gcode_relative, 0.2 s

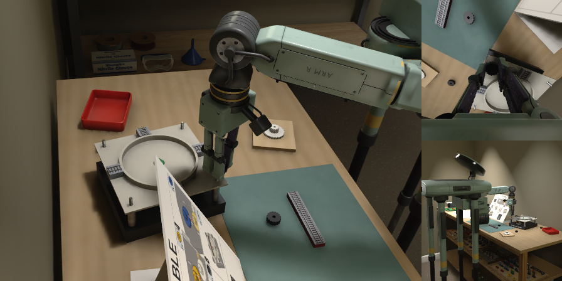R 660 174 127, 0 0 -100, 85 52 0, 24. Base. Camera 883 787 703, -24 -74 -63, -97 25 7

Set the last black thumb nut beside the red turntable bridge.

G91 G1 X-11.6 Y-2.6 Z6.3 A0.0 B-0.1 C-11.7 S0.0
